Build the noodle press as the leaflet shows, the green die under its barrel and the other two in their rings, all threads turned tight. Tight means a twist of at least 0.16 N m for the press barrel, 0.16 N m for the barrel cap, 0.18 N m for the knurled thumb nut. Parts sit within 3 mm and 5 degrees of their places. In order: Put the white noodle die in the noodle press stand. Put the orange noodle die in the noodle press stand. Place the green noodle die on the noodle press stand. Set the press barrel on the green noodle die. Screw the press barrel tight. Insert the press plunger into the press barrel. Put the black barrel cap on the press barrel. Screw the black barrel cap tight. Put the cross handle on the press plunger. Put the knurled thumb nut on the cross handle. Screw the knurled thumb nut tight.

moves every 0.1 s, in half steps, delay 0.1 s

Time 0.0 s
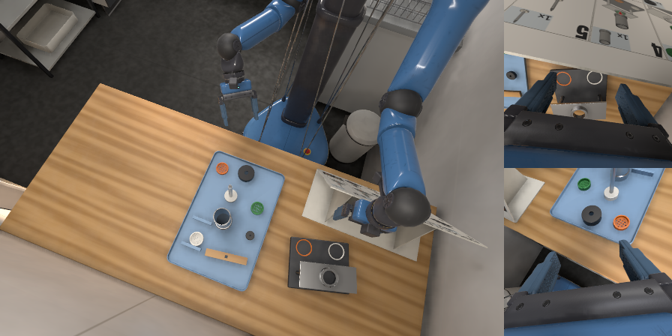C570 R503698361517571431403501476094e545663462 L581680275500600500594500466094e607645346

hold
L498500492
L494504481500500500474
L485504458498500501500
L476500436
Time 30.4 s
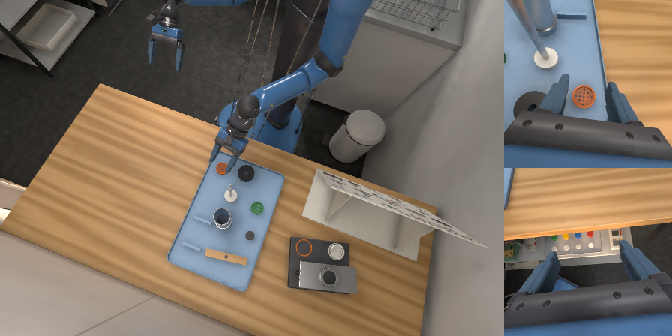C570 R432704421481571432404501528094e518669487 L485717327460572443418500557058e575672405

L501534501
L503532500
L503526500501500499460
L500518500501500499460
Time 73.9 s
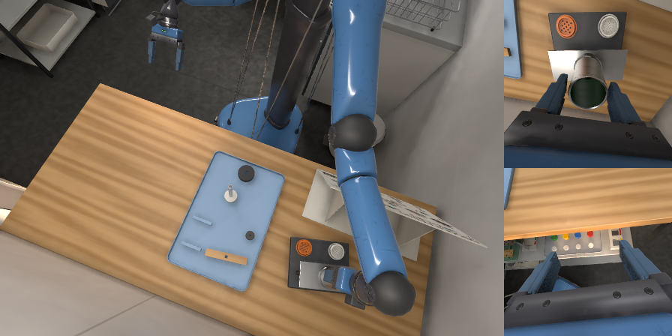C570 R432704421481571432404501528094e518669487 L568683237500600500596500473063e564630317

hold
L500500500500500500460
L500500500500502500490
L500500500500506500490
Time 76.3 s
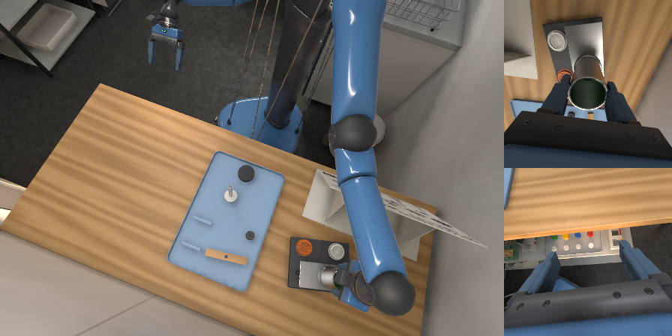C570 R432704421481571432404501528094e518669487 L568682237500600500460500409067e564630317

hold
L501500501500500500500
hold
hold
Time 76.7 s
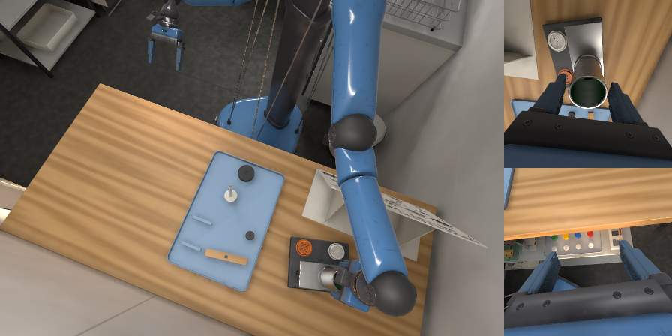C570 R432704421481571432404501528094e518669487 L568682237500600500459500409066e564630317

L499500501
hold
hold
hold
L500484500
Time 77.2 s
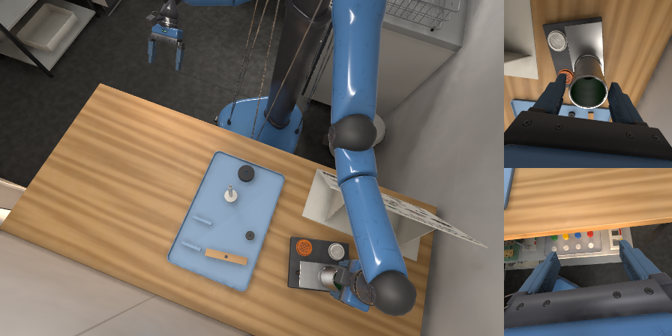C570 R432704421481571432404501528094e518669487 L568682238500600500459500409066e564630317

L500466500500502500500
L500454500
L499454501
L488460508496504499500
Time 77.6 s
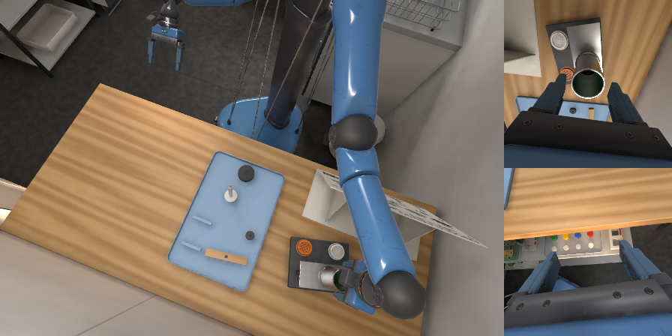C570 R432704421481571432404501528094e518669487 L568674238500600500458500409066e564629317

L472474512490512499476
L447490524486522498500
L425502537480530495500
L411512546476536494500
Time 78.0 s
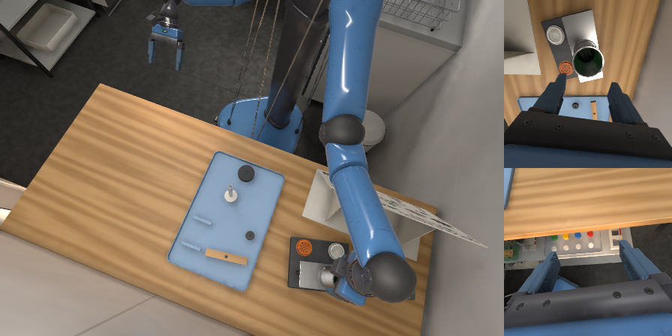C570 R432704421481571432404500528094e518669487 L557671243501599488445491417053e558640325

L406516551471540493500
L404518559471540490500
L407520564473540488500
L410518570473542488500
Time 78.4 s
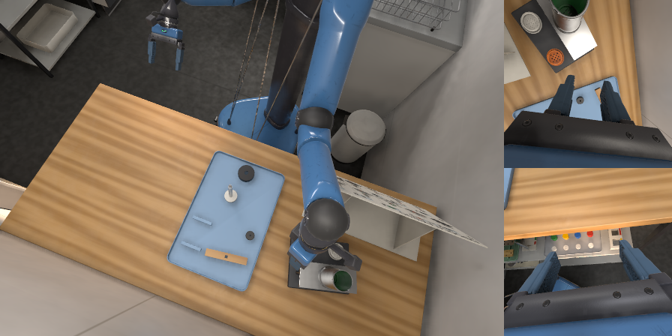C570 R431704421481571432404501528094e518669487 L536674255502594466422480441042e550657344

L415516574471540487500
L418514579471538484500
L419512583471538484500
L422508586473536483500
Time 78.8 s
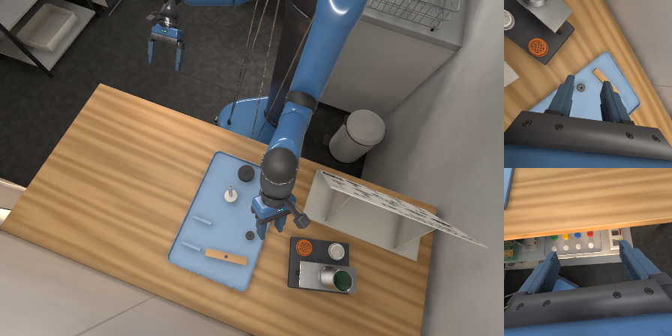C570 R431704421481571432404500528094e518669487 L517677273499584446406481472042e547668367

L428506589473534483500
L430508590473532483500
L435510587473530483500
L445516574477524484500
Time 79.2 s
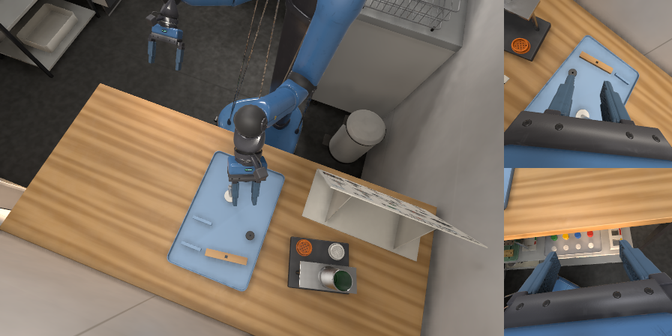C570 R431704421481571432404501528094e518669487 L502679292495571430400492499042e553673386

L455522557481518488500
L471526534488512492500
L486524512496506496500
L494514500
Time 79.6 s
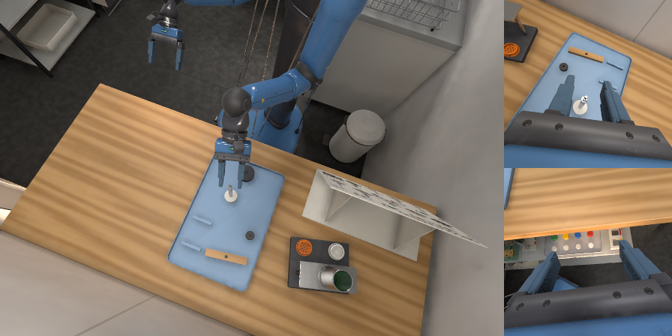C570 R432704421481571432404501528094e518669487 L495684301493564423400500509042e558674393

hold
hold
hold
L500516500
L500534497
